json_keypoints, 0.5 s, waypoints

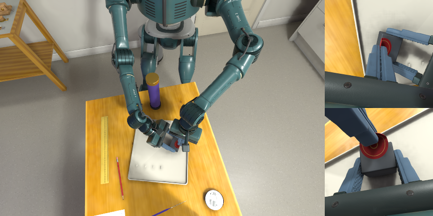R 627 101 31, 21 76 -62, 96 -27 0, 50. L 629 126 72, 19 -9 -98, -27 -96 4, 0. Base. Camera 832 91 778, -45 -8 -89, -13 99 -2
{"right": {"points": [601.8, 9.5, 104.7, 593.3, 110.0, 30.8, 660.6, 91.4, 30.9]}, "left": {"points": [607.0, 136.9, 189.8, 626.7, 116.2, 72.8, 632.1, 135.7, 72.0]}, "base": [0.0, 0.0, 0.000]}

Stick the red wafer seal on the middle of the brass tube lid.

{"right": {"points": [601.3, 9.3, 105.1, 597.6, 108.9, 31.8, 655.4, 92.9, 31.8]}, "left": {"points": [607.1, 136.2, 201.5, 626.5, 115.6, 84.5, 631.8, 134.9, 83.7]}, "base": [0.0, -0.1, 0.000]}
